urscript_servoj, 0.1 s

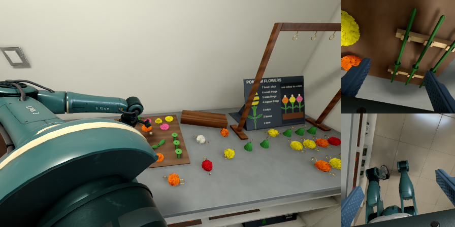R joints 144 35 -112 97 -47 97 -123, 388 -151 374, 0 0 -100, 0 -100 0, 110. L joints 74 117 -94 122 -103 93 -21, 139 549 64, -37 20 -91, -47 -88 0, 82. Torso joints 346. Base. Head 55 32. Camera 81 73 495, 49 69 -54, 82 -58 0
servoj([2.5070, 0.6057, -1.9464, 1.6925, -0.8120, 1.6987, -2.1534]) # right
rq_move(0) # right
servoj([1.2899, 2.0409, -1.6400, 2.1272, -1.7966, 1.6291, -0.3725]) # left
rq_move(65) # left
set_torso([0.346])
set_base([0.000, 0.000, 0.0000])
set_head([0.9547, 0.5652])

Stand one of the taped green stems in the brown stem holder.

servoj([1.2797, 2.0285, -1.6633, 2.1202, -1.8083, 1.6009, -0.3606]) # left
rq_move(82) # left
